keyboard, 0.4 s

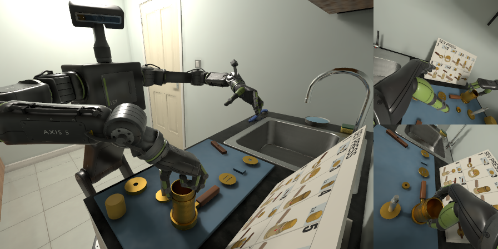R -17 310 339, 1 100 0, 94 -1 34, 52, tips 14 13 125, 24 80 125, 6 80 125, -10 40 61, -21 40 55. L 207 185 644, -53 43 -73, -81 0 59, 96, tips 15 12 123, 21 -106 124, 4 -106 125, -13 -107 122, -28 -104 102. Base. Camera 420, -1 37 93, 100 3 0

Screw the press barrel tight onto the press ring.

R> f1 w1 e30 x15 thumb 0 2 -1 index 0 -1 0 ring 0 1 -2 little 0 1 -2
